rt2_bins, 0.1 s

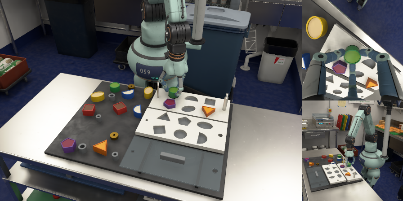R 352 190 64, -1 0 -100, -12 99 0, 39, tips 0 -29 146, 24 14 146, -23 13 146. Base. Camera 1255 361 711, -76 -23 -61, -29 96 0

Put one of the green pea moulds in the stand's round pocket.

0 128 128 126 128 128 128 211 128 128 128 128 128 128 128 128 128 128 128 128
